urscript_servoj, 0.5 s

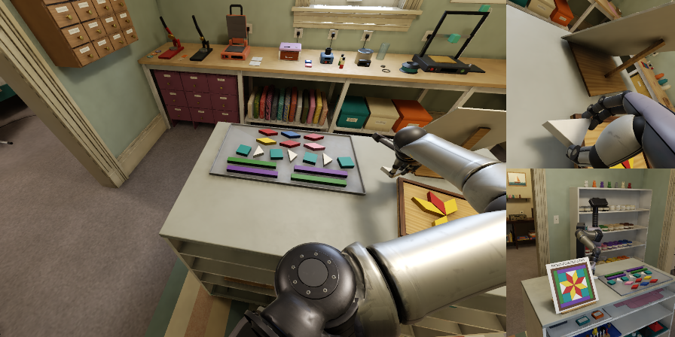R joints 66 137 86 87 70 61 -97, 9 -707 67, 0 0 -100, -49 -87 0, 33, tips 13 15 104, 20 63 105, 5 59 105, -8 36 47. Torso joints 782. Base. Head -50 47. Camera 100 -64 555, 44 -52 -73, -77 -64 0
servoj([1.1481, 2.3829, 1.5087, 1.5122, 1.2278, 1.0568, -1.6997])
rq_move(150)
set_thumb([0.013, 0.015, 0.104])
set_index([0.020, 0.063, 0.105])
set_middle([0.005, 0.059, 0.105])
set_ring([-0.008, 0.036, 0.047])
set_torso([0.782])
set_base([0.000, 0.000, 0.0000])
set_head([-0.8738, 0.8204])

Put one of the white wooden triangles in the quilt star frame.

servoj([1.2926, 2.4455, 1.3678, 1.1560, 1.3514, 0.9232, -2.0622])
rq_move(198)
set_thumb([0.013, 0.023, 0.103])
set_index([0.019, 0.056, 0.104])
set_middle([0.005, 0.058, 0.105])
set_ring([-0.008, 0.035, 0.047])
set_base([0.000, 0.000, -0.0003])
